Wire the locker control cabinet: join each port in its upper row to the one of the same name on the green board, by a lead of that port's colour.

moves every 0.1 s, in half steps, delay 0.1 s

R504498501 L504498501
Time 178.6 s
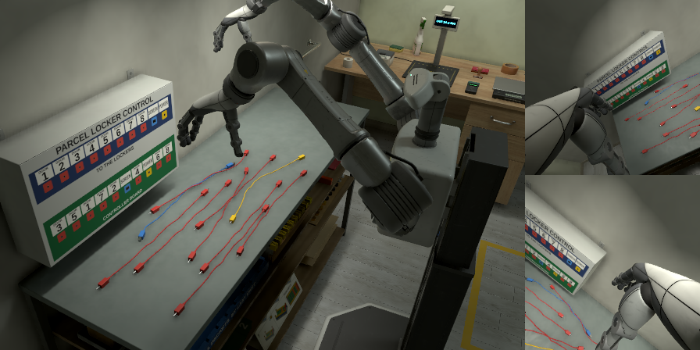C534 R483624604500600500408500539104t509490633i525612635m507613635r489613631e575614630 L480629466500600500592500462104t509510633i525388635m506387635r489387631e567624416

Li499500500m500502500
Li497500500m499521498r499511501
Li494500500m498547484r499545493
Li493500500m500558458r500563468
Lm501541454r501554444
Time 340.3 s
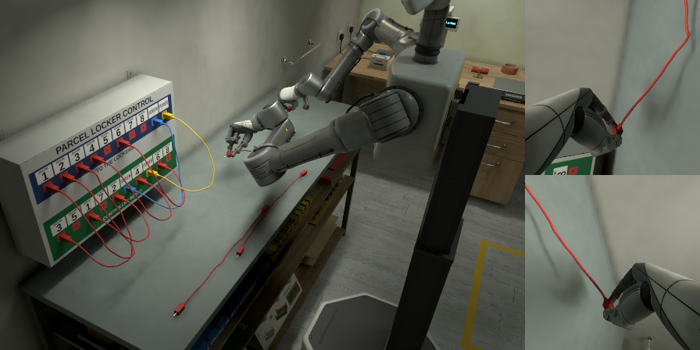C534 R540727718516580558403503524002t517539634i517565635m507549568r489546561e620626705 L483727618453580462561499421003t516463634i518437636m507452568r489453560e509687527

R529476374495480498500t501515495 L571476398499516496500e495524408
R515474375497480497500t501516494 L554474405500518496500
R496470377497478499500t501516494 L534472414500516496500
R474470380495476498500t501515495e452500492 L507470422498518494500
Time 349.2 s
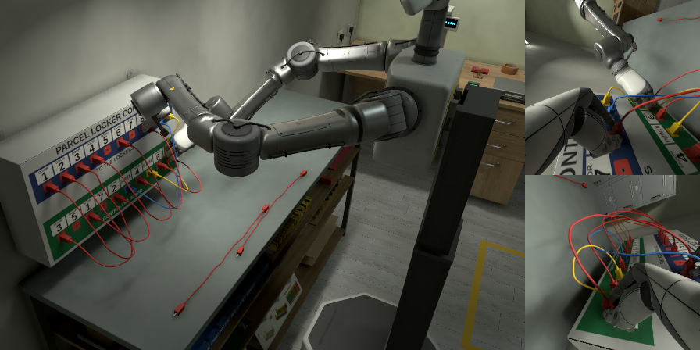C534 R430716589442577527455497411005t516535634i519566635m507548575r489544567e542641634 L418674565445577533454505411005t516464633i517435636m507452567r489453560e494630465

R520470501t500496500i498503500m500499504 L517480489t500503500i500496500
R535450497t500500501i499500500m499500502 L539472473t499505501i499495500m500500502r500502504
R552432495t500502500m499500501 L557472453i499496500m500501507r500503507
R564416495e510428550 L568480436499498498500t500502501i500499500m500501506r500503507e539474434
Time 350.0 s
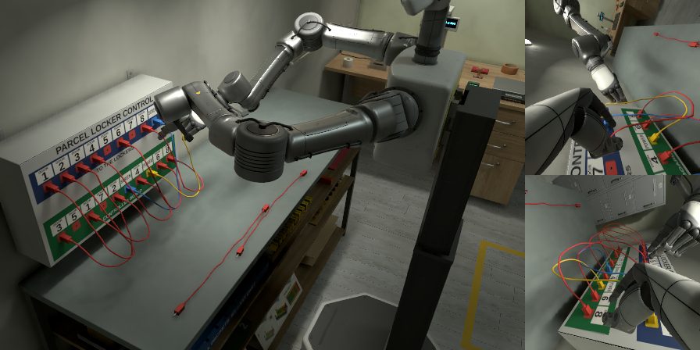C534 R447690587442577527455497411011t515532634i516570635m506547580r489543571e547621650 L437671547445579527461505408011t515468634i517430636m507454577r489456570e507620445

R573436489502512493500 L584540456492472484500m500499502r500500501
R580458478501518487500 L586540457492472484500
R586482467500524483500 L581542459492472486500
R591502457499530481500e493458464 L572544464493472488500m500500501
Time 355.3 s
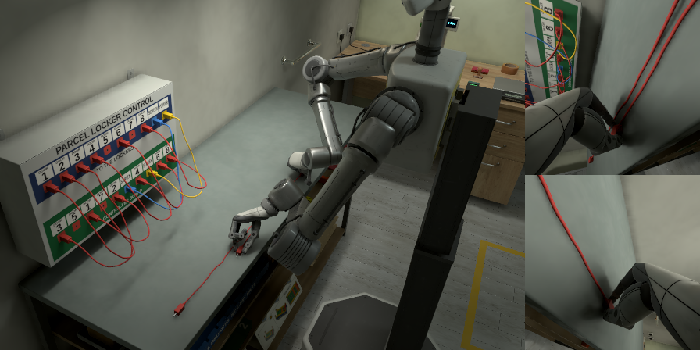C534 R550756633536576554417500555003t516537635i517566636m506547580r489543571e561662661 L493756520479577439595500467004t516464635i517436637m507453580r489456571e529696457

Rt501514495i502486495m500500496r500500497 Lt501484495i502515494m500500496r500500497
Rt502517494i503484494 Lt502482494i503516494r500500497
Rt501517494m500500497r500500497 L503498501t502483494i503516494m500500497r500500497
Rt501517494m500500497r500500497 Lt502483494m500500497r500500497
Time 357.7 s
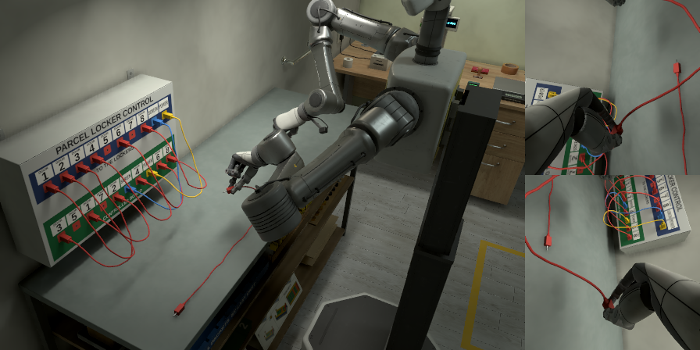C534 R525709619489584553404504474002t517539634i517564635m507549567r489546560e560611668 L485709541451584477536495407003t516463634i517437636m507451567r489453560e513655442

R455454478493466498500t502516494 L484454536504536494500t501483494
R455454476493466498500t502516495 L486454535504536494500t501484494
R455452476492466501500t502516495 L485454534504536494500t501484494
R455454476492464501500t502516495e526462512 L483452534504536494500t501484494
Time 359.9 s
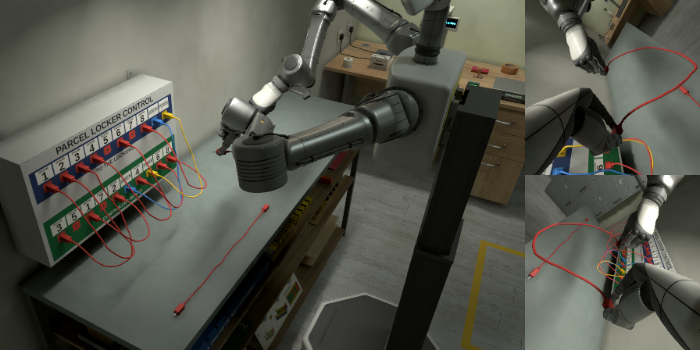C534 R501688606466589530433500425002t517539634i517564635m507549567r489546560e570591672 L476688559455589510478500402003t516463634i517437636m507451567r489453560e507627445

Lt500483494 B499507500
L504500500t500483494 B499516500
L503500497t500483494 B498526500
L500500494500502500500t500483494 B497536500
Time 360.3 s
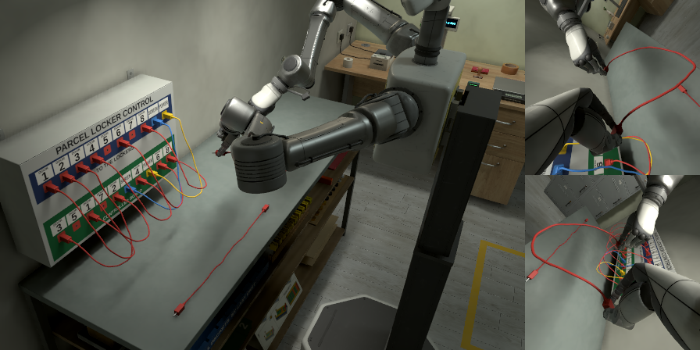C534 R499688602466589530433499425002t517539634i517564635m507549567r489546560e568591667 L475688555455589510478500402003t516463634i517437636m507451567r489453560e505627439

L498500490t500483494 B496544500
Lt500483494 B495551500
Lt500483494 B495557500
Lt500483494 B495561500
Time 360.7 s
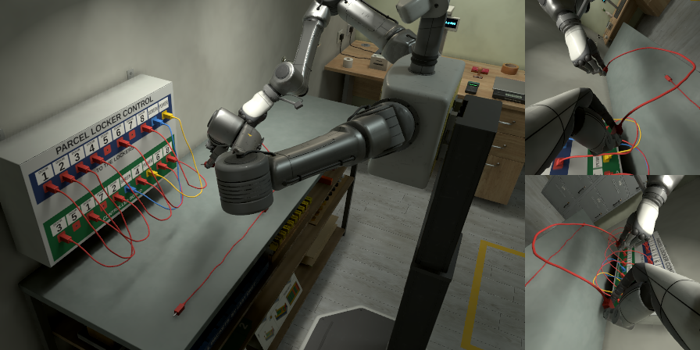C534 R491688582466589530433500425002t517539634i517564635m507549567r489546560e561591648 L467688534455589510478500403003t516463634i517437636m507451567r489453560e497627420

Lt500483494 B495563500
Lt500483494 B494564500
L503498501t500483494 B494563500
Lt500483494 B494561499
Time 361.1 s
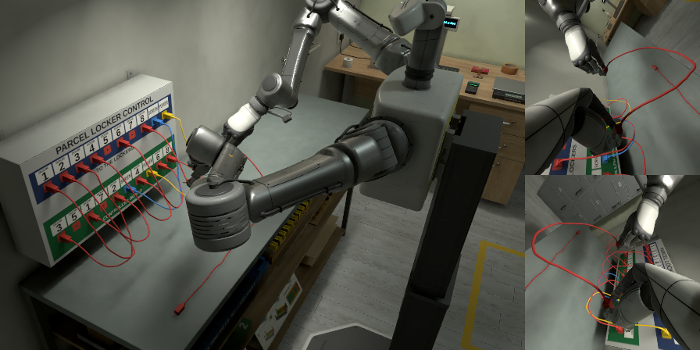C534 R481688557466589530433500425002t517539634i517564635m507549567r489546560e551591623 L456689510455589510477500403003t516463634i517437636m507451567r489453560e487627396

Lt500483494 B495557500
Lt500483494 B496552500
Lt500483494 B496545500
Lt499483494 B496537500
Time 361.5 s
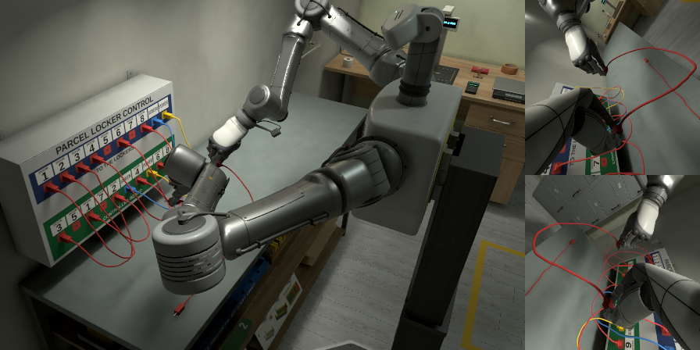C534 R473688538466589530433500425002t517539634i517564635m507549567r489546560e544591607 L449688491455589511477500403003t516463634i517437636m507451567r489453560e480627380

Lt499483494 B497528500
Lt499483494 B499518500
Lt499483494
Lt499483494
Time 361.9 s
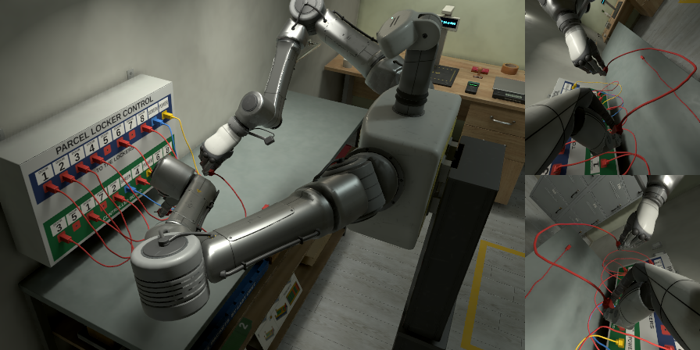C534 R469688529466589530433500426002t517539634i517564635m507549567r489546560e540591596 L445688481456589511477500403003t516463634i517437636m507451567r489453560e475627368

Lt499483494
Lt499483494
Lt499483494
Lt499483494
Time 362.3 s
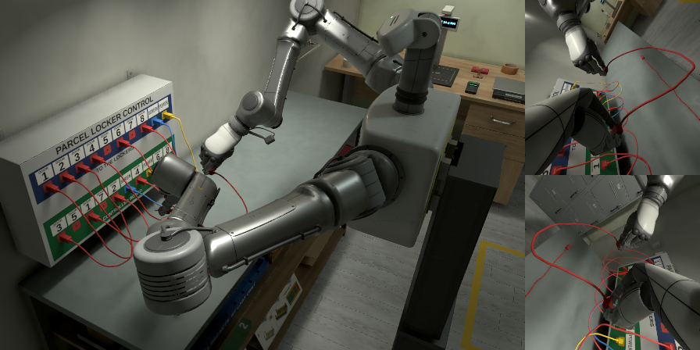C534 R470688530466589530433500426002t517539634i517564635m507549567r489546560e539591595 L446688482455589510477500403003t516463634i517437636m507451567r489453560e476627368

Lt499483494
Lt499483494
Lt499483494
Lt499483494
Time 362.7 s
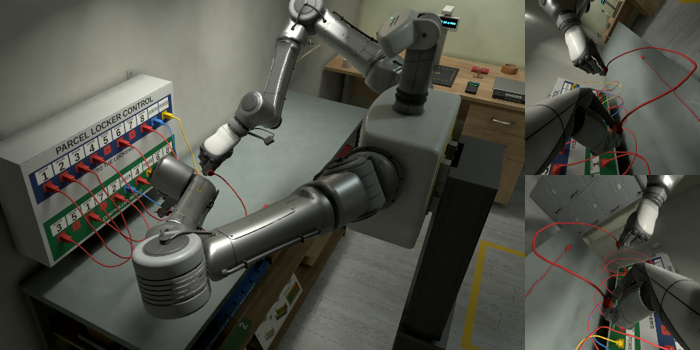C534 R469688529466589530433500426002t517539634i517564635m507549567r489546560e539591595 L445688482455589510477500403003t516463634i517437636m507451567r489453560e476627368

Lt499483494
Lt499483494
R502498499 Lt499483494
R497498503 L497498503t499483494
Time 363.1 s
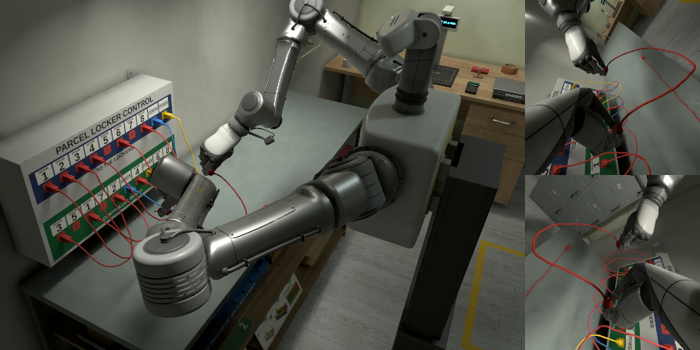C534 R470688529466589530433500426002t517539634i517564635m507549567r489546560e539591595 L445688482455589510477500403003t516463634i517437636m507451567r489453560e476627368

R490498508 L490496508t499483494
R477492517501498502500 L475492518501502502500t499483494
R462486525502494506500 L459486526501506504500t499483494
R447474531504488509500 L443478535503510507500t499483494
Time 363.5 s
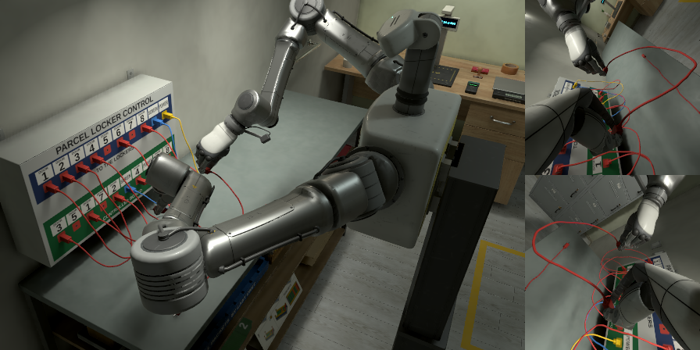C534 R464687532464588530435500424002t517539634i517564635m507549567r489546560e540591596 L440687485455588512476500403003t516463634i517437636m507451567r489453560e473626371

R439464536506484511500 L433470543505514513500t499483494
R435452538508482514500 L428462547508516516500t499483494
R437448537508480516500 L428458547508520516500t499483494
R441450535508482516500 L433466543508520516500t499483494
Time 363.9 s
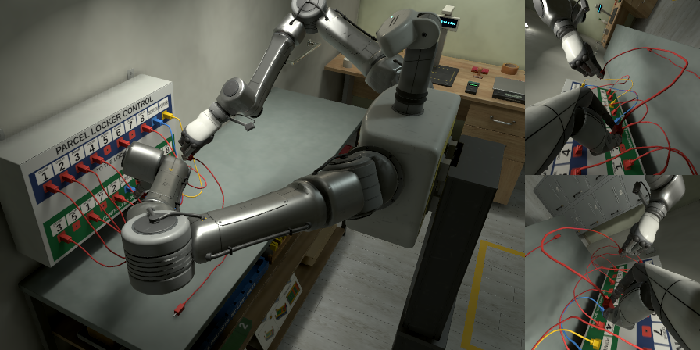C534 R450678539453583529445498417002t517539634i517564635m507549567r489546560e542589597 L424680494449583521464502407003t516463634i517437636m507451567r489453560e468624379

R442456533506484515500 L437480541508516514500t499483494
R445468529504486511500 L443510537505512513500t499483494
R447482524503490507500 L452536531504508509500t499483494
R451492518502496506500 L461564528t499483494e477536547
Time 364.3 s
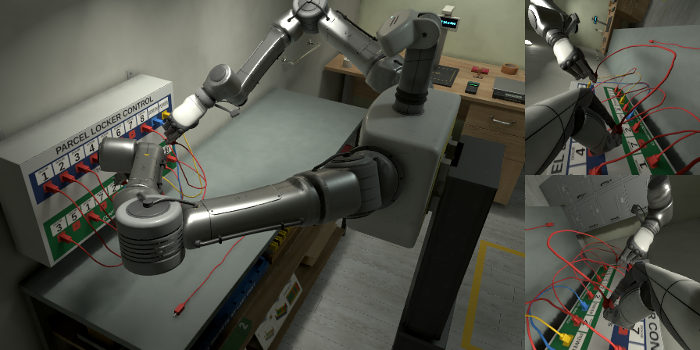C534 R439672545444578527453498412002t517539634i517564635m507549567r489546560e542590597 L413680502445578529456502410003t516463634i517437636m507451567r489453560e464624386

R456500513 L466582524t498483494
R459502511 L472588521t501483494i503518493
R459502511 L476588522t501483494
R462502512 L480582527t501483494
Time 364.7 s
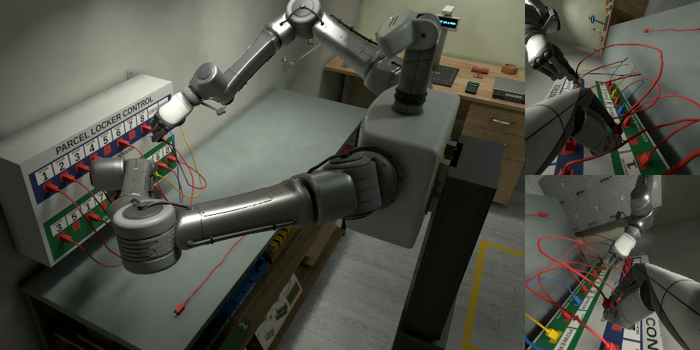C534 R429672548443577527454498411002t517539634i517564635m507549567r489546560e538593595 L405697507445577530455502411003t516463634i517437636m507451567r489453560e461633394

R466504511 L485574529t501483494
R473504508 L494560528t501483494
R479504506 L499546526t501483494
R487500505 L503528520t501483494
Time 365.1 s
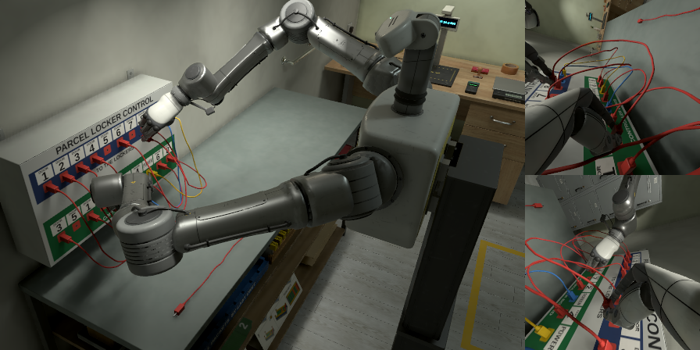C534 R421673549443577527454498411002t517539634i517564635m507549567r489546560e533596591 L401712512445578530455503411003t516463634i517437636m507451567r489453560e459643403

R494500502 L505516513t501483494
R498498501 L505506507t501483494
Lt501483494
Lt501483494
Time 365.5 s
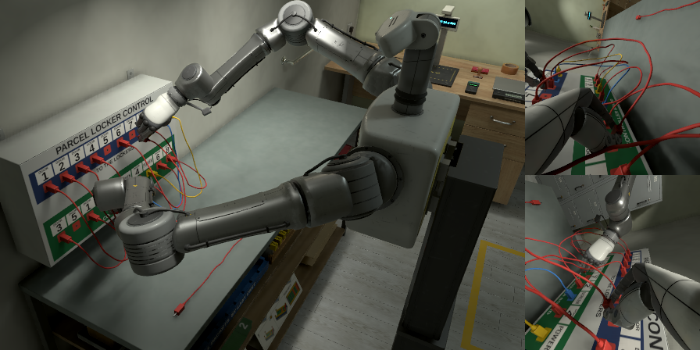C534 R419674550443577527454497411002t517539634i517564635m507549567r489546560e532597590 L401715515444577530455502411003t516463634i517437636m507451567r489453560e458646406

Lt501483494
Lt501483494
Lt501483494
R505498502 L507496502t501483494
R507498502 Lt501483494
Lt501483494
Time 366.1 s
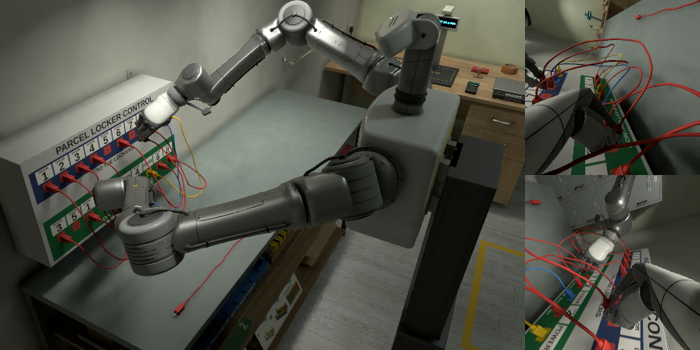C534 R419674550443577528454497411002t517539634i517564635m507549567r489546560e532597590 L401715515444577530455502411003t516463634i517437636m507451567r489453560e458646406

L504496500t501483494
Lt501483494
Lt501483494
R499498503 L501498502500502500500t501483494
R492498507501498502500 L493500505t501483494
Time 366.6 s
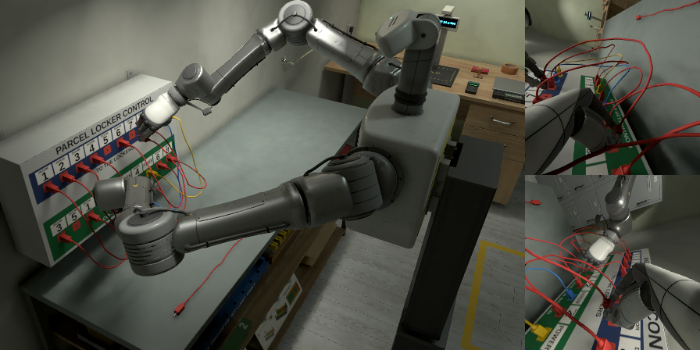C534 R419674550443577528454497411002t517539634i517564635m507549567r489546560e532598590 L401715515444577531454502411003t516463634i517437636m507451567r489453560e458646406

R486498509 L490500508t501483494e495500526
R488498509 L490500508500500500500t501483494
R490498508 L492498507t501483494
R490498508 L492496507t501483494
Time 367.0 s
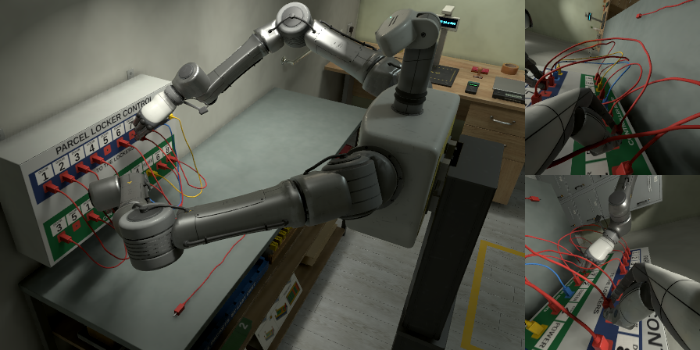C534 R416674552442577527455497411002t517539634i517564635m507549567r489546560e531599589 L398716516445577531454503411003t516463634i517437636m507451567r489453560e458646409

R493498505 L494496507t501483494
R497498503 Lt501483494
Lt501483494
Lt501483494
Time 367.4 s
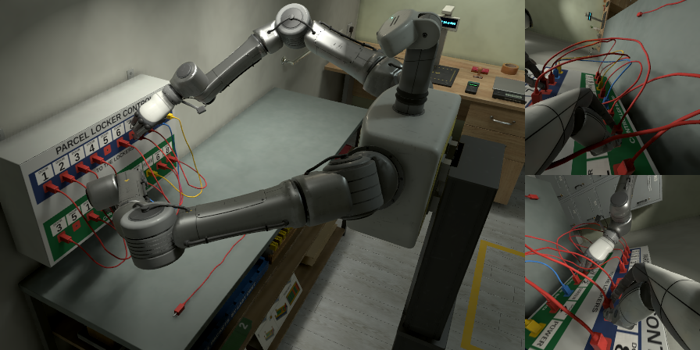C534 R415673552442577527455497411002t517539634i517564635m507549567r489546560e530599588 L397715517445577531454503411003t516463634i517437636m507451567r489453560e458647411

Lt501483494
R498500505t504525489i504476490m500500501r500500501 L498498505t503474490i505526488m500500501r500501501
R493500509t506537481i507465481 L491500505t505462481i508538479
R487502511t506538480i507463480 L488500507t505460480i508539478
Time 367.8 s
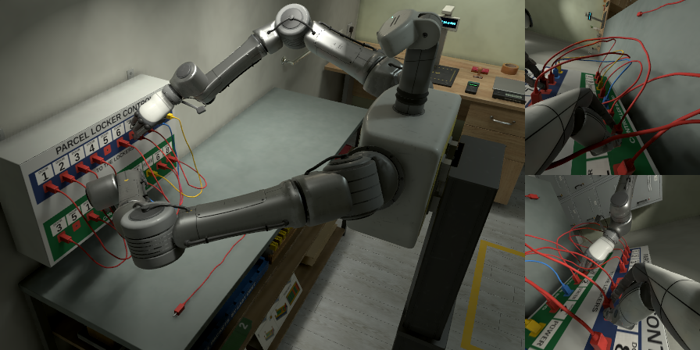C534 R414673552442577527455498411001t517539634i517564635m507549568r489546561e530600588 L397715517445577531454503411002t516463634i517438635m507451568r489454561e458647411

R485502512t506538480i508463479 L486502508t505460480i508539477r499500499
R486502514t506537480r500500499 L482502509t505461480
R481504518t506537480i508462479 L478504510t505461480m500500499
R476506520t505537481 L476506511t505461480i508540477
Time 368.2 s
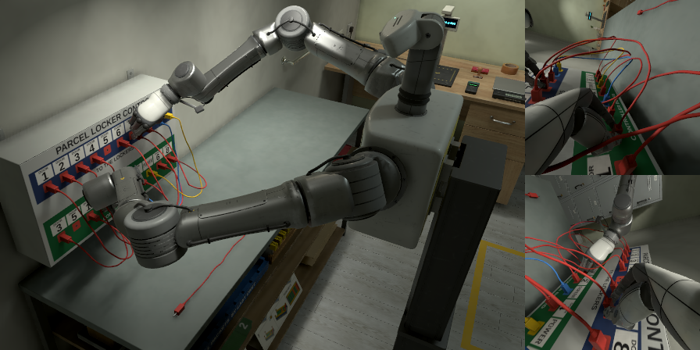C534 R413674553442577527455497411000t517540633i517565635m507549568r489546561e528601587 L394715518445577531454503411001t517461634i518437636m507451568r489454560e458649414

R476506520t505537481 L476506511t505461480
R476506522t505537480 L472508511t505461480
Rt505537480 Lt505461480
R476506520t505537480 Lt505462480
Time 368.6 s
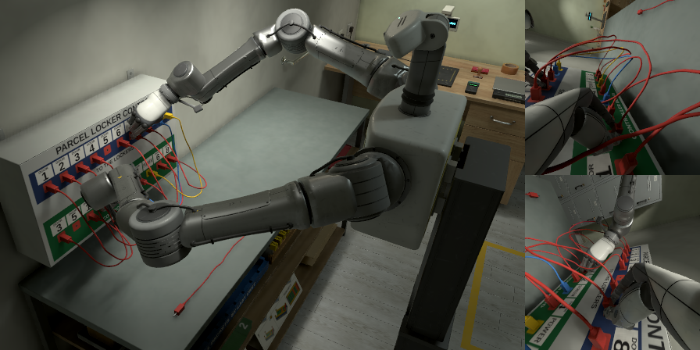C534 R412674554442577526456497410000t517541633i517565635m507549568r489546560e527603586 L394716518445578531454503411001t517461633i518437636m507451567r488454560e458651416

Rt505537480 Lt505462480
Rt505537480 L478506510t505462481
R480506516t505537480 L480506510t505462481
R487504511t505537480 L488504507t505462481
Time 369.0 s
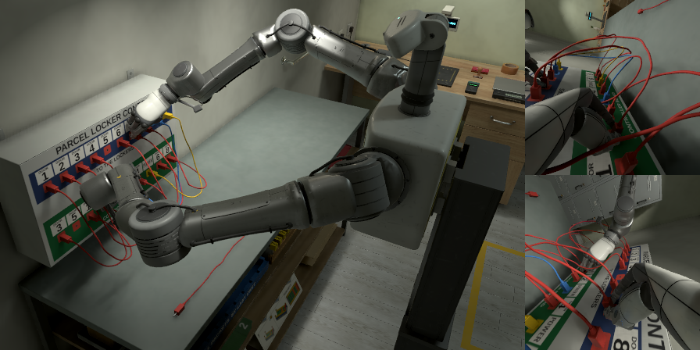C534 R412674554442577526456497410000t517541633i517565635m507549568r489546560e527603586 L393716518445578531454503411001t517461633i518437636m507451567r488454560e458651417

R496502506t505537480 L498502505t505462480
R503500501t505537480 L507500502t505462480e499488487
R507498497t505537480 L513498499t505461480e499486487
R507496497t505537480 Lt505461480e500492494
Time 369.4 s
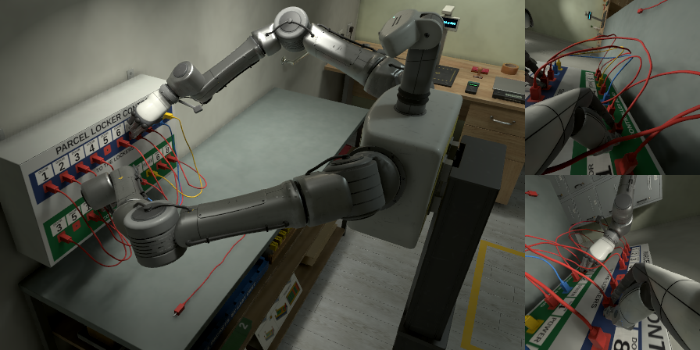C534 R412674554442577527455497411000t517540633i517565635m507549568r489546560e528601587 L394716518445577531454503411001t517461633i517437636m507451567r488454560e457649414

Rt505537480 Lt505461480
Rt505537480 Lt505461480
Rt505537480 L509496501t505461480
Rt505538480 Lt505461480
Rt504534483i507466482 Lt505461480
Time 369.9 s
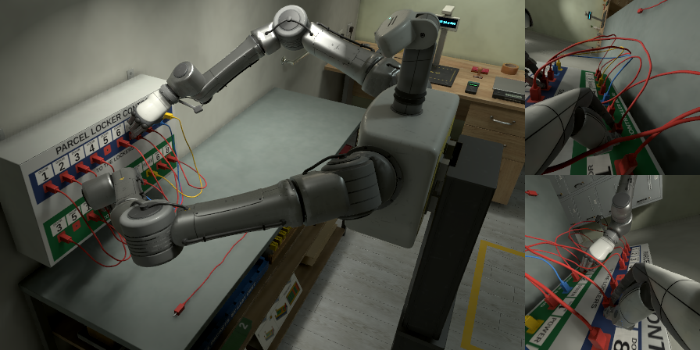C534 R412674554442577527455498411000t517540633i517564635m507549568r489546560e529600588 L394716518445577531454503411001t517461634i517437636m507451567r488454560e457647413

Rt502516494i503483494 Lt504467484i507535482m500500502r501500501
R504498500t500500499i500501500 L509496501t501484494i503517493m500501505r501501505
Rt500499500 L507498502t499502500i500498499m500500507r501503508
R504498500i500501500 Lt499507501i499494500m500501509r500501506
R506492500 L508490499t499507501i499493500r500501506
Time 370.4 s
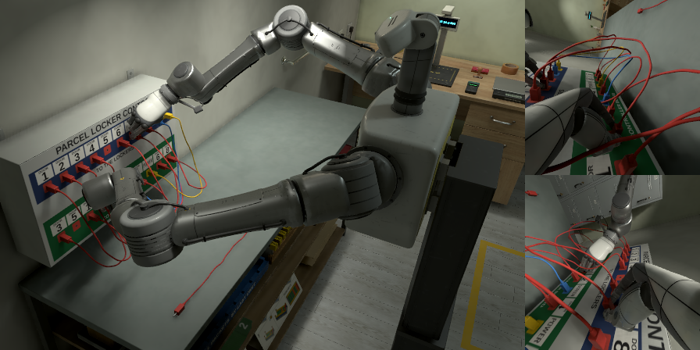C534 R412674554442577527455497411004t516537634i517567635m507549568r489546560e529600588 L394716518445577531454503411004t516464634i517435635m507452573r490456566e457647413

R508486499t500500499i500501500 L509478495t499506500m500501504r500500504
R528478496t500498499i500504499 L518460487t500502500i500498500m499500502r500501503
R553474488i499504499 L532442477t500499500m499500502
R579474487i500502500 L543424467i500501500e503444452
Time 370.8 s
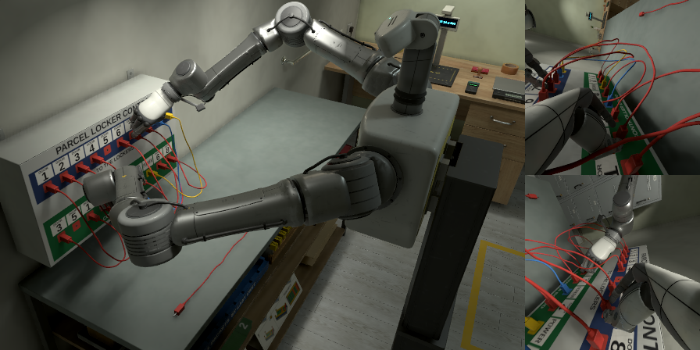C534 R416671553442577527455497411007t516536633i517569635m507549568r489546560e530598588 L396711516445577531454503411012t515470634i516430635m507453579r489457571e457645410

R590482489499500498500t499497501i499500501m500498503r500498504 L547412461m500500501
R593498490498504494500m500500505r500499506 L547406461
R591514485495508493500t500497501i500498500m500500506r500499506 L545408460
R586528478494512489500m500500504r500499506 L546416457
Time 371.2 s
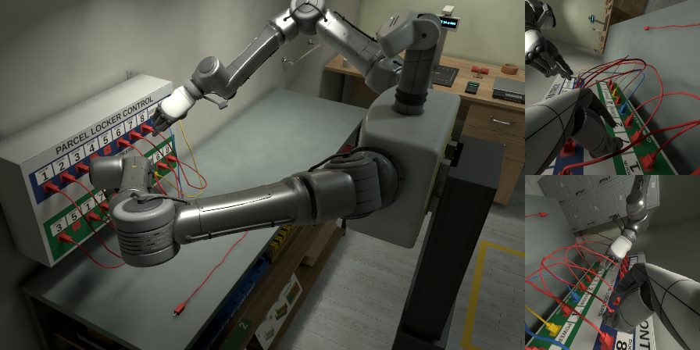C534 R433669550444578528453497412010t516533634i516571636m507548572r489545565e540591596 L405693508444577531454503411011t515468634i517430635m507453580r489457571e459632397

R583534471492516486500i500499500m500497505r500499505e509482501 L550424457499498496500
R581538465494518485500m500498505r500499504e501480491 L560444456497492493500
R582538462494518485500m500500505e496488491 L570466454496488489500
R582542467492518486500e496498495 L581492454492482486500
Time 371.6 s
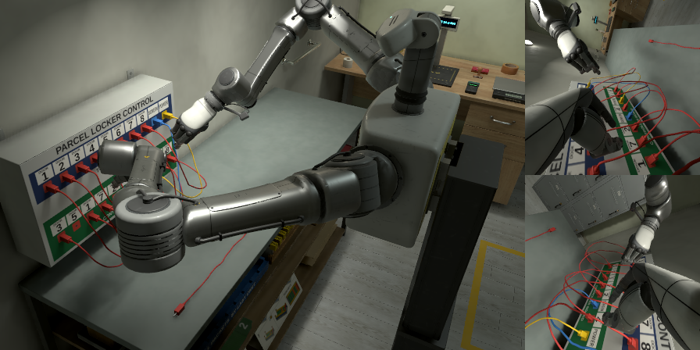C534 R450677544454584530443498418010t516532634i516570636m507545578r489544571e544588598 L416679499445579528458503409010t515468634i517431635m507453580r489457571e465622385

R577538473493520488500e495504498 L588508456491478482500
R570544486496522489500 L587522458491476482500
R561548498499524492500 L579528459492474484500
R552552512503528497500 L564536465492472490500
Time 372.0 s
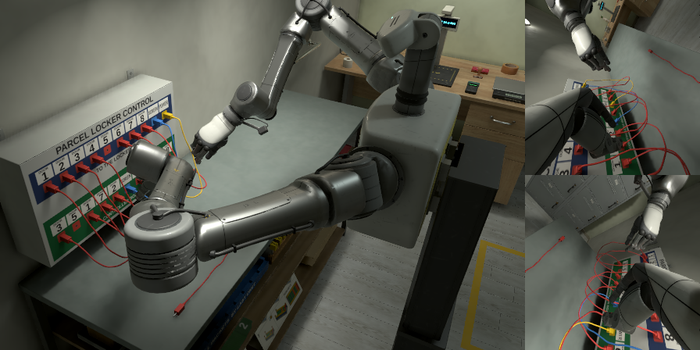C534 R466686539466588532431500427010t516532634i516570636m507547580r489543571e544588598 L433682489451586515473502404010t515468634i517431635m507453580r489457571e471622375

R545552522506532500500 L549544471494468496500
R542554527506534500500e478538500 L536552478496466500500
R541552529506534500500e477538496 L527558481497466503500
R541554529507532502500e477542496 L521560483496464506500
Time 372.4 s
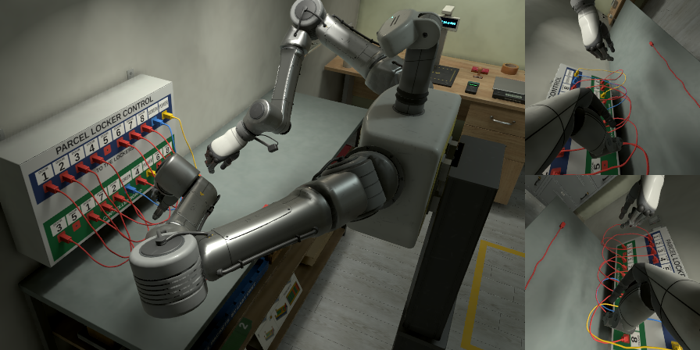C534 R476698545476587543415502448010t516532634i516570636m507547580r489543571e540598599 L442693481452588499499498400010t515468634i517431635m507453580r489457571e473634371

R541554529507532502500 L519558482497464508500
R541554529507534502500 L520556484497464508500
R539552530507534502500 L520558484498464507500
R541554529507534502500e491580510 L520560484496464506500
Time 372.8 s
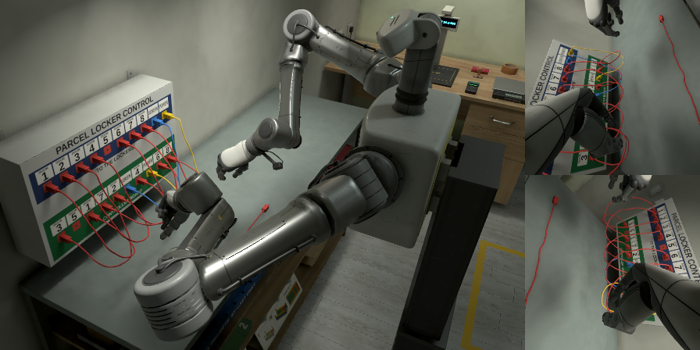C534 R484708550485585550406503467010t516532634i516570636m507547580r489543571e537606599 L445704477450585486522497402010t515468634i517431635m507453580r489457571e474646372

R541554529507534502500 L519560482496464506500
R542556531507534502500 L520560484496464506500
R540554532507532502500 L519560482497464508500e511572534
R541554529506532500500 L517560483495462508500e510572539
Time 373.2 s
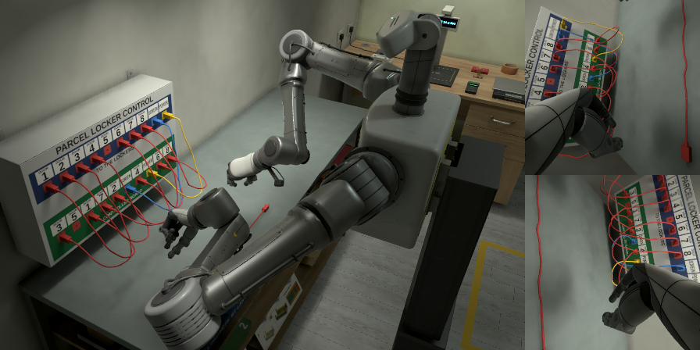C534 R493721558499582557400503493010t516532634i516570636m507547580r489543571e535624600 L449718472453583470549497413010t515468634i517431635m507453580r489457571e476666378

R539554530506534500500 L517560483494464507500e513570540
R539554530507534502500 L517560483496464506500e517568539
R539552530509532501500 L517560483496464506500e520564535
R539554530507532502500 L517558483497464508500e522562536
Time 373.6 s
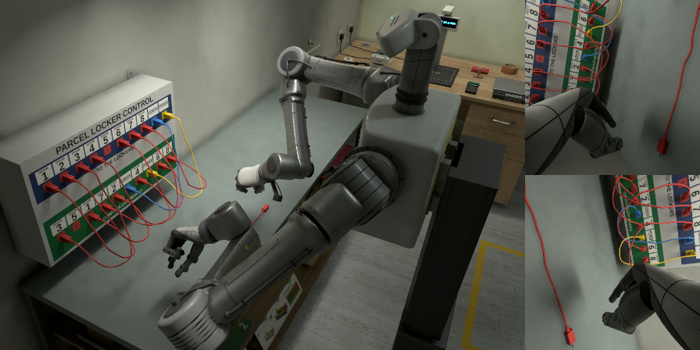C534 R500731563511580559401502515010t516532634i516570636m507547580r489543571e534634599 L452729468458580458568497427010t515468634i517431635m507453580r489457571e479676384

R539554530507532502500 L516560481496464506500e525560538
R539550530506532500500 L515554484496466506500e524554534
R533542526506528500500 L514548486496470506500e522546530
R524532519504520500500 L511536489498478505500
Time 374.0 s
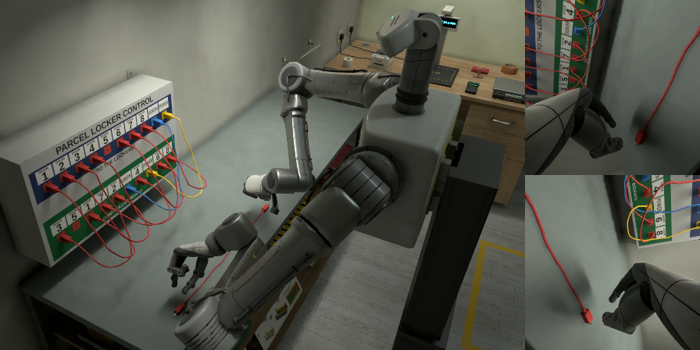C534 R509742569524578558407501537010t516532634i516570636m507547580r489543571e536646599 L455741464467578447584499446010t515468634i517431635m507453580r489457571e484688390

R518520513503512501500 L507524491497486503500
R511510507503508501500 L504510494498492501500
hold
R502500499500500500500 L503500501
